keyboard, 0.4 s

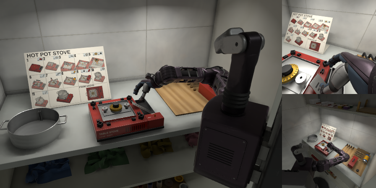R -11 536 988, -52 84 -14, -31 -3 95, 53, tips 12 6 102, 20 70 106, 6 72 107, -8 34 55, -19 33 48. Base. Camera 643, 0 47 88, 100 -1 0

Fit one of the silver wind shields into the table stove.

> d32 f27 s12 k6 e5 j1 thumb 0 1 1 ring 0 -1 0 little 1 0 1
